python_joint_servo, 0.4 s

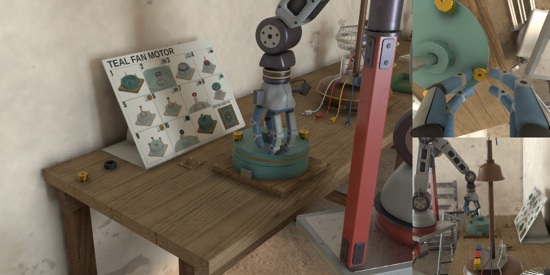R joints -40 4 139 0 37 -151, 568 211 112, 0 0 -100, -98 -19 0, 29, tips 18 -22 147, 18 22 147, -18 22 146, -18 -22 146. Torso joints 298. Base. Camera -348 608 530, 90 -23 -38, -26 -97 0
arm.servo_j([-0.691, 0.072, 2.421, 0.000, 0.643, -2.639])
arm.gripper.move(0.029)
arm.move_thumb(0.018, -0.022, 0.147)
arm.move_index(0.018, 0.022, 0.147)
arm.move_middle(-0.018, 0.022, 0.146)
arm.move_ring(-0.018, -0.022, 0.146)
torso.move(0.298)
base.move(0.000, 0.000, 0.000)

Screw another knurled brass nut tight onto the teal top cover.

arm.servo_j([-0.695, 0.062, 2.434, 0.002, 0.640, -2.949])
arm.gripper.move(0.028)
arm.move_thumb(0.018, -0.023, 0.147)
arm.move_ring(-0.018, -0.022, 0.147)
